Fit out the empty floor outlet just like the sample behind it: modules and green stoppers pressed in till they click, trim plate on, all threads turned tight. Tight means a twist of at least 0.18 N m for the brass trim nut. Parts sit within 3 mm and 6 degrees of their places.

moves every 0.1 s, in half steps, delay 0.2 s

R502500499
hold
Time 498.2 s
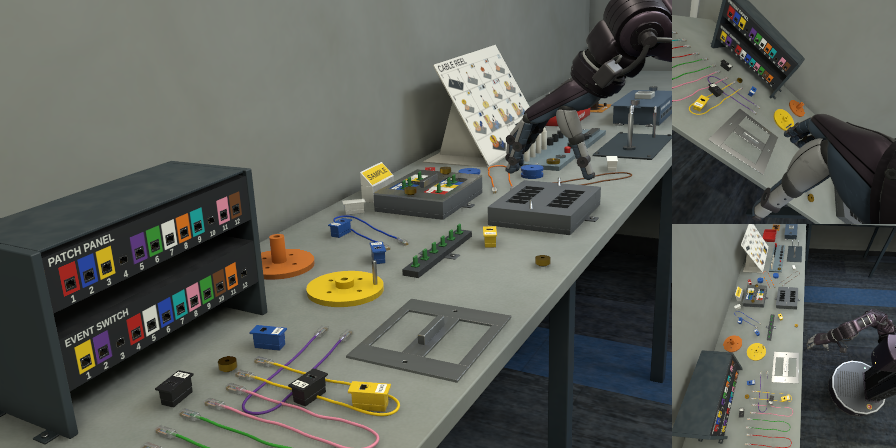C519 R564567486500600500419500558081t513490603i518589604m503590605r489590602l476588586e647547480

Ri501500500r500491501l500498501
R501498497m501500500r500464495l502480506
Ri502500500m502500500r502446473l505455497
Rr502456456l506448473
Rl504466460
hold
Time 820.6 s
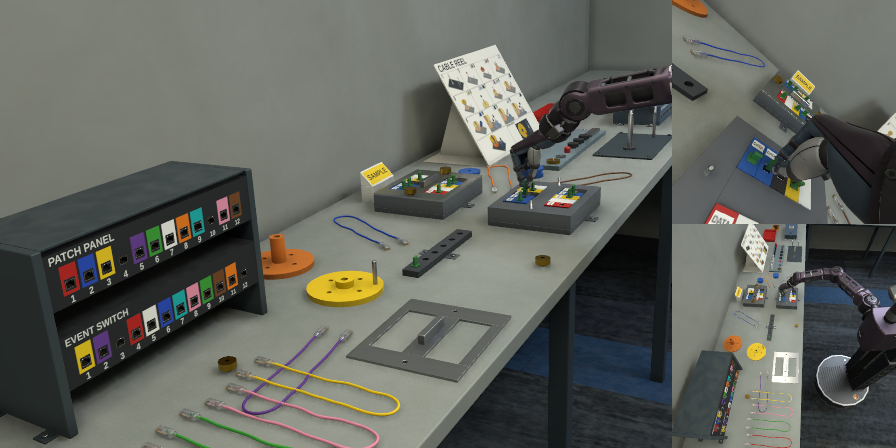C519 R589615636496600503422495563000t512532605i514544606m506537554r492534549l482534545e665559585

hold
hold
R497498499495502498500
R495500498490502494500
R495502498
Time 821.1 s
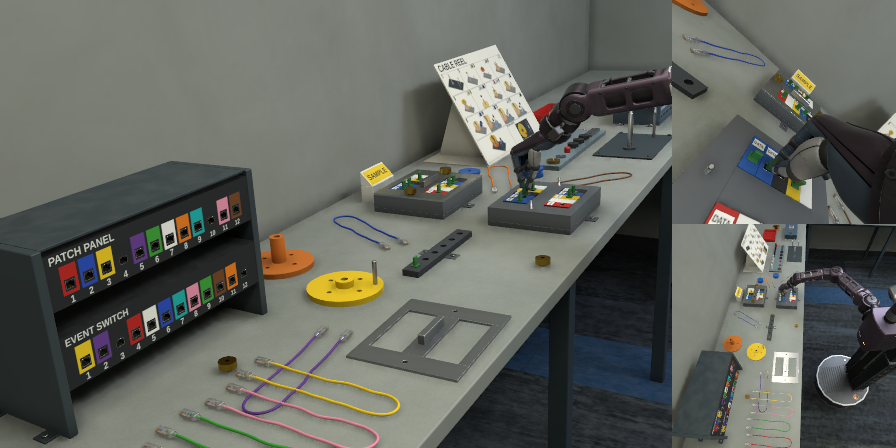C519 R589615636496600503422495563000t513532605i514544606m506537554r492535548l482535544e665559585

R498504496
R501504497
R501504497
R501506497
R501506497
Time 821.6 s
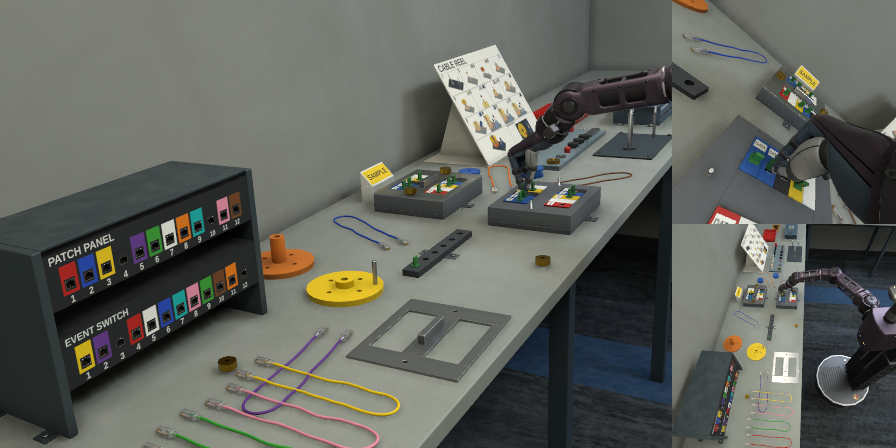C519 R588616636499600499423500563000t513532605i514544606m506537554r492535548l482535544e662560585

R501506497
hold
hold
R501502497
R501498497
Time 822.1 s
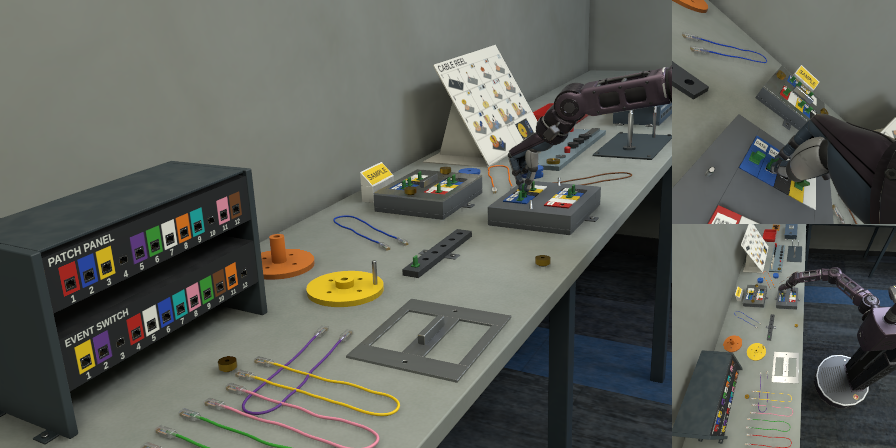C519 R588616636498600499423499563000t513533605i514544606m506537554r492535548l482535544e662560585

R501498497
hold
R503500496
hold
R503502496
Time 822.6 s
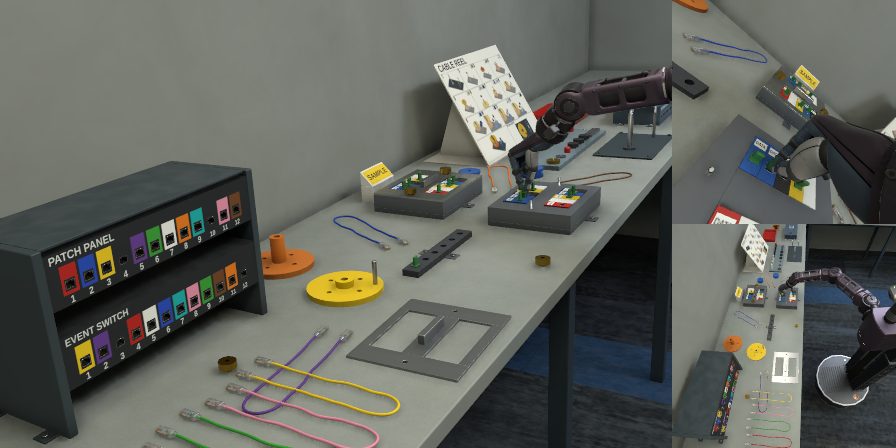C519 R588616636499600499423500563000t513533605i514544606m506537554r492535548l482535544e662560585

R501502497
R501502497
R501502497
R500502496
hold
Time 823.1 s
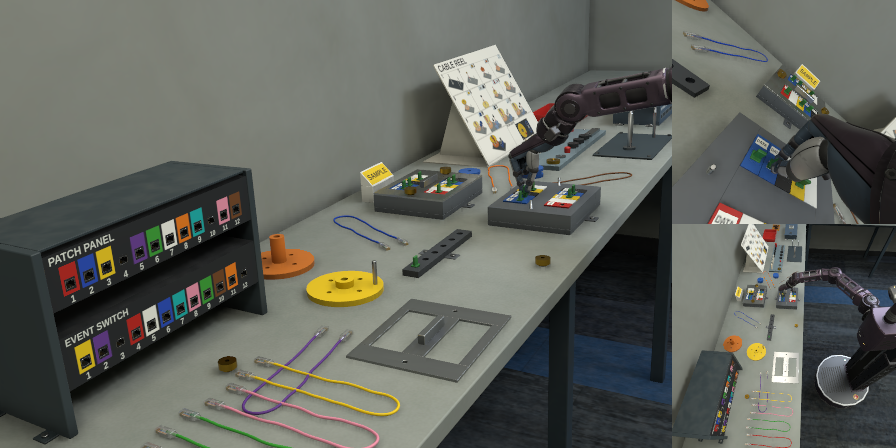C519 R589617636499600499423500563000t513533605i514544606m506537554r492535548l482535544e662560585

hold
hold
R501502497t504520492i503486494
R501508497t505529486i505477488
R499516498t506533482i506472484
R501522497m500500499r500501499
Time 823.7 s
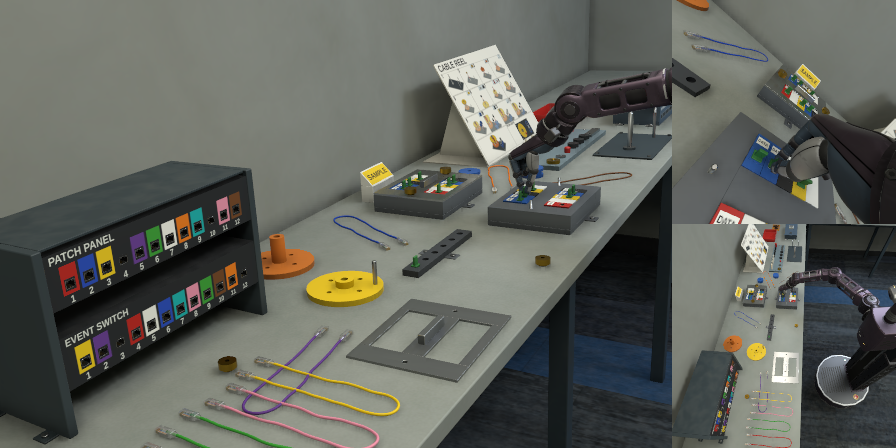C519 R589617636499600499423500563000t513533605i514544606m506537554r492535548l482535544e662560585

R501530497l500500499
R500534500
R500534500t504530484i506470482m500500499
hold
hold
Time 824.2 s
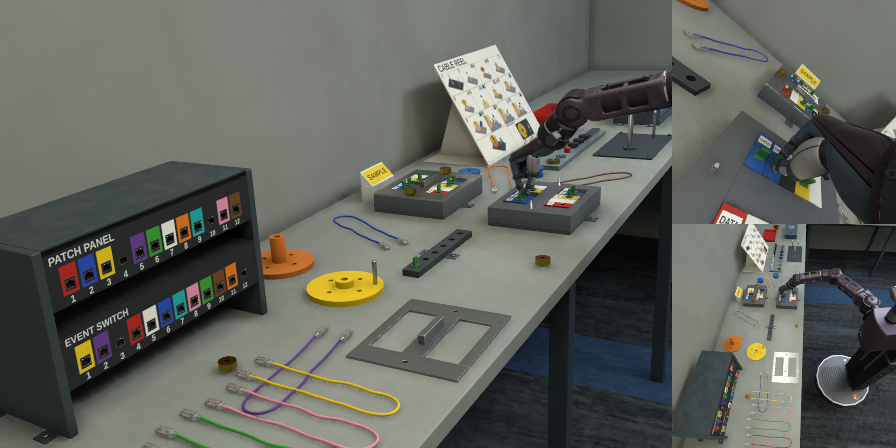C519 R589619636497600500423498563000t512535604i514544606m506537554r492536547l482535543e661561585

R500530500
R500518500
R500506500
R500496500
R499492498
R499492498
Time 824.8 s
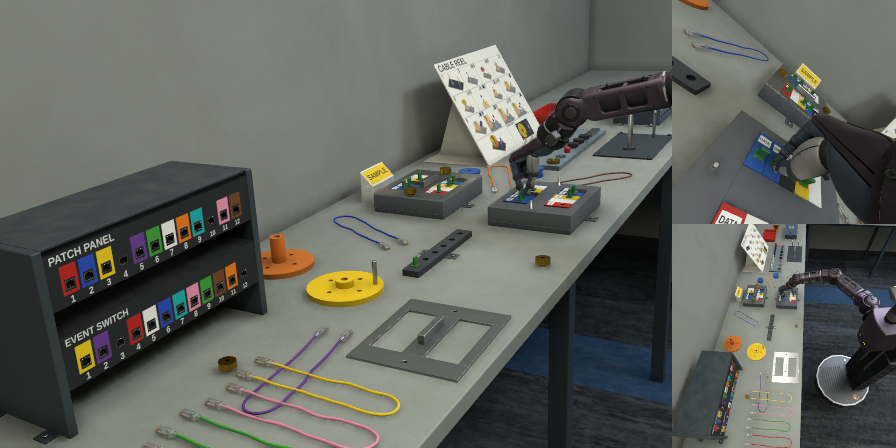C519 R589618636498600499423499563000t512534605i514544606m506537553r492536547l482535543e662561585

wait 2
R501496497t502517493i502484493
Rt500501500i500499500
Rt500498500i499502500
R498490496t499496500i498504500
R500472496t500491499i499510499m500499502r500500501l500500501
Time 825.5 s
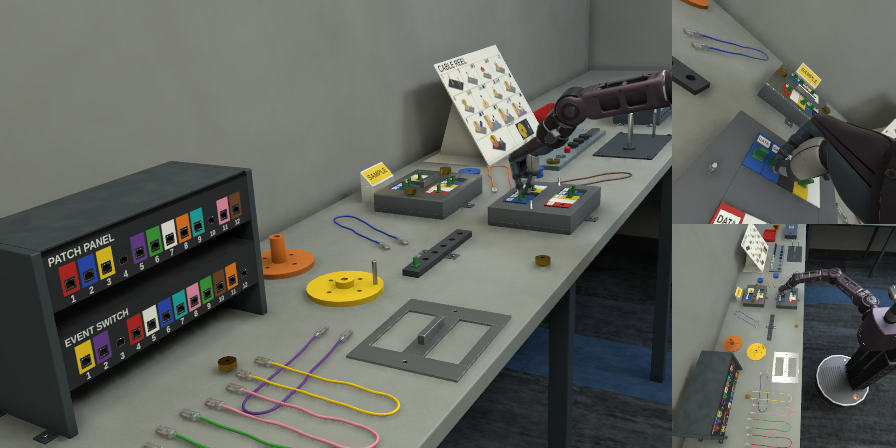C519 R589618636499600499423500563000t512533605i516545606m506537553r492536547l482535543e662561585

R495454491t500487499i498513499m500500505r500499504l500500503
R474456468t501491499i499509499m500499507r500499503l500499503
R447472437500496500500t500496500i499504500r500499505l501498505
R420486411500494500500m500501503l500499503
R408494397500494500500t500501500m500500502r499500503
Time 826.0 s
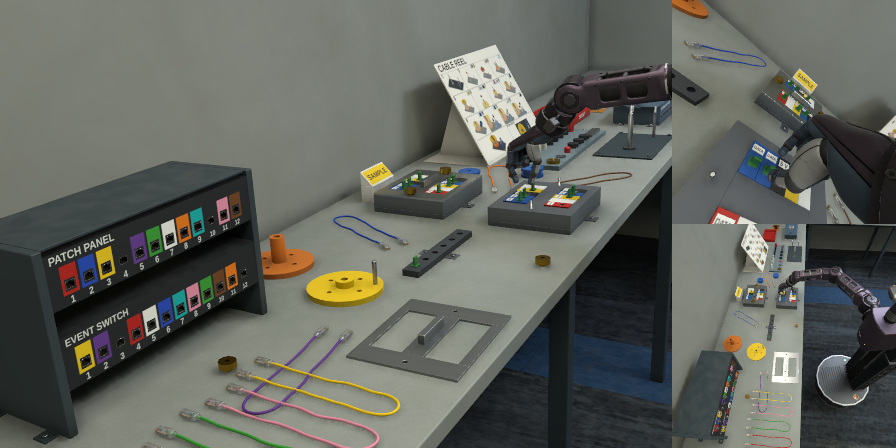C519 R587611634499600499423500563013t512521604i513557605m506537557r492535550l481535545e663559585

R402498391500494500500l500500501
R404498390502492499500m499500502r500500502l501499502
R404500390502492499500
R404500390500494500500
R402500391500494500500r500499501
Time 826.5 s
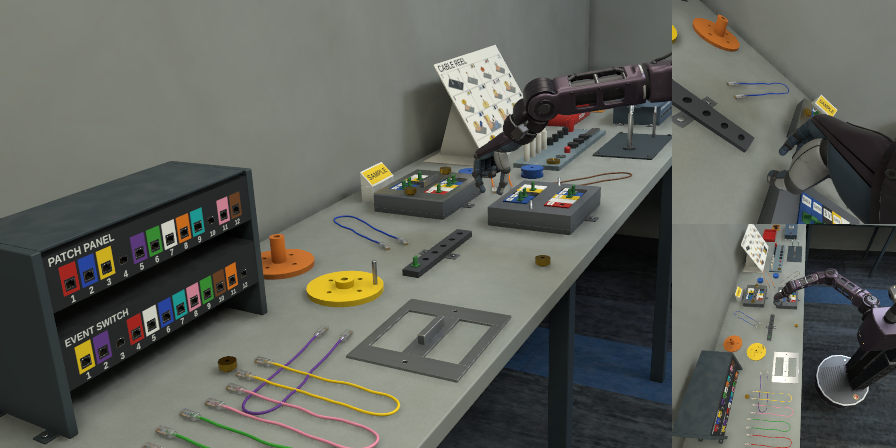C519 R565609611499600499420500559013t512521604i513558605m506536561r491535554l482533549e651558584

R403498393500492500500
R403502393500492500500
R406508393502494499500
R415520402503494501500
R430534417e421488444
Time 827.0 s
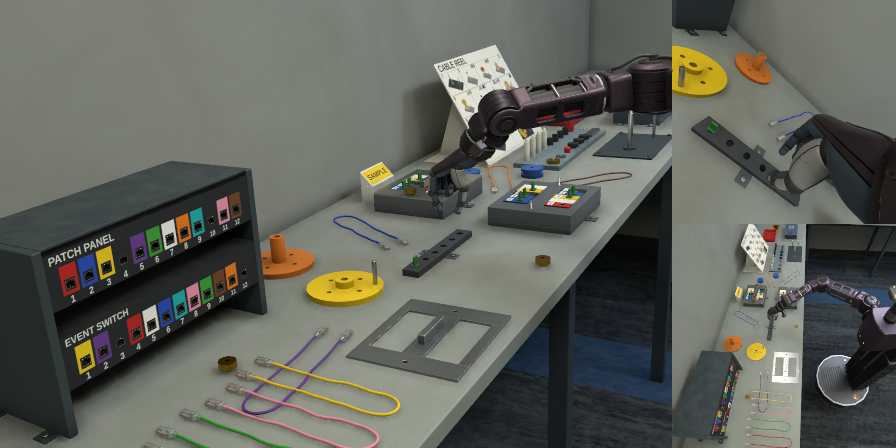C519 R541610585500600499416500554013t512521604i513558605m505537562r492534556l482532550e629559577

R456542446501496502500
R478540475
R495528491
R501512497
hold
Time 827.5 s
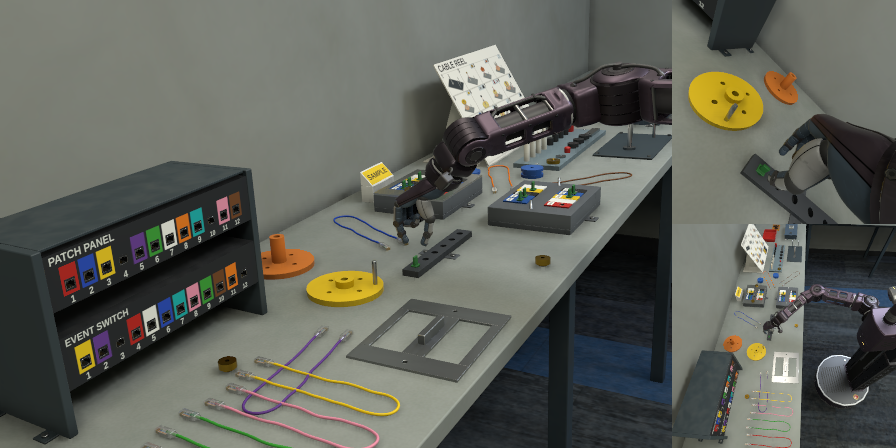C519 R526618569500600500414499551013t512521604i513558605m505537562r492534556l482532550e613560566

R501498497500500500500
hold
hold
R502514499500502500500t500504500i500495500
R504526500499504498500
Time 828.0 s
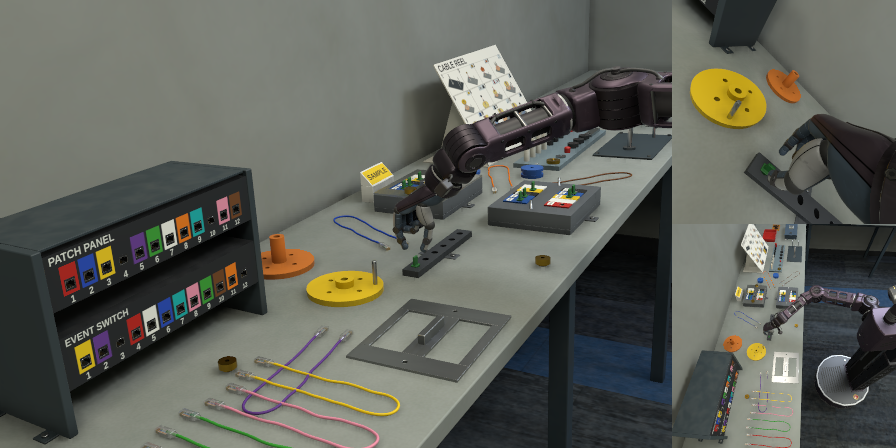C519 R526620569499600500414499551013t512521604i513558605m505537562r492534556l482532550e613561565

R504534498499504498500t500504500i500494500
R502528499t500504500i500494500
R501516497t500504500i501494500
Ri501494500
R501498497t500504500i501494500
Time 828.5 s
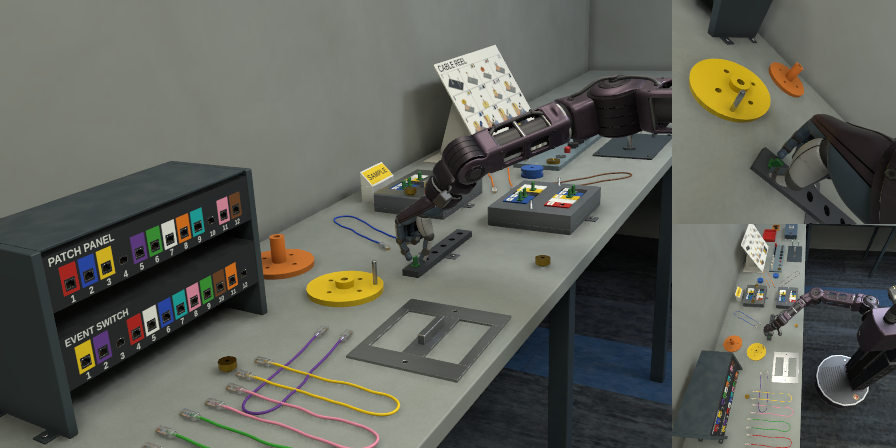C519 R526625569500600499415501553006t512526604i513551606m505537562r492534556l482532550e612564564

Rt500504500i501494499
Rt500504500
Rt500501500
Rt501505498i501494498m500500499r500500499l500500499
R501496497t501507497i501491497m501500497r500500497l500500498
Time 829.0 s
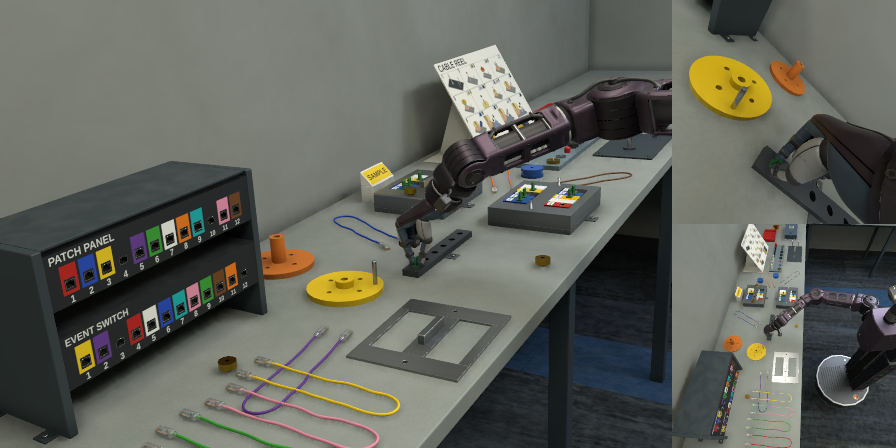C519 R526626569500600499415500553000t513530605i514544606m505537562r492534556l482532550e612565564

R501478497i501492497l501500498
R501452497t501507498m500500497l501500498
R501420497m500500497r500500498l501500498
R508406503r500500498l500500498
R545430526500502500500e547454538
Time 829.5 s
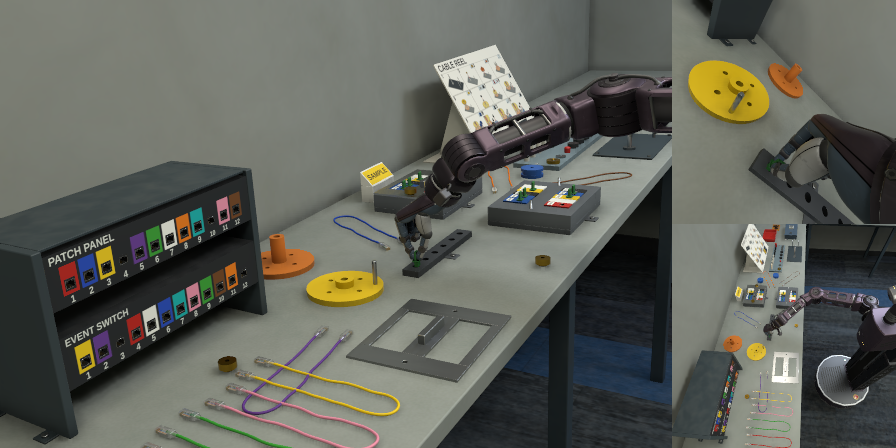C519 R526622569500600499415500553000t513531604i514543605m506537559r492534553l483532548e612563565

R586468552501504502500m500500497r500500498l500500498
R612494572501506502500
R619500576501506502500
R618500574r500501499l500501499
R617500572500504500500
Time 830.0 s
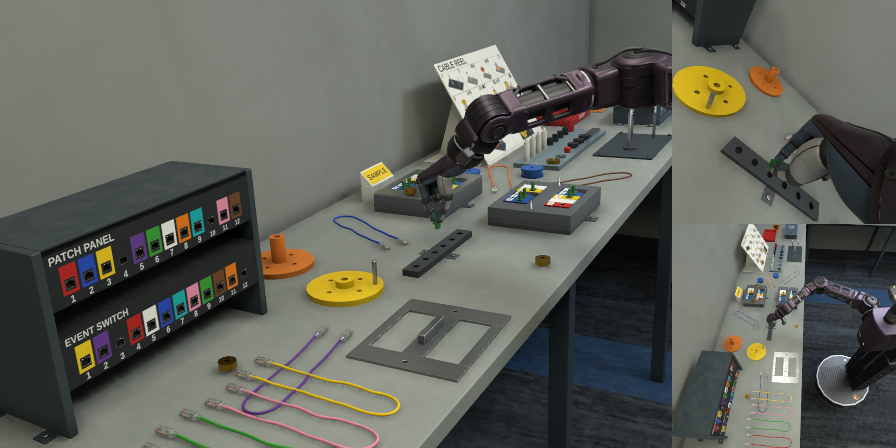C519 R539609578499600500417499555000t513531604i514543605m505537555r492533550l482533545e626555575

R617500572501504502500e618496531
R615500573501506502500e613500522
R615498573r500501499l500501499
R614498571502504499500
R614500571503506501500
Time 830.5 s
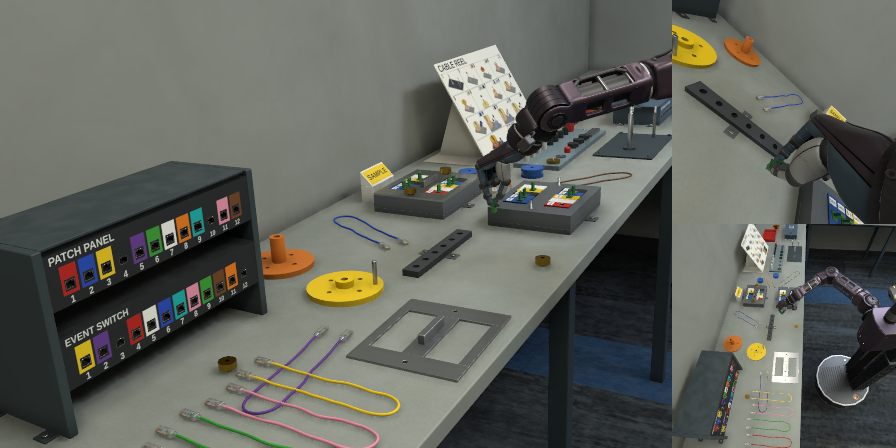C519 R568609596497600501419497558000t513531604i514543605m505537554r492534549l482534544e656555585

R612502572
R604506565501504502500
R588512556501504502500
R560522536
R531530520
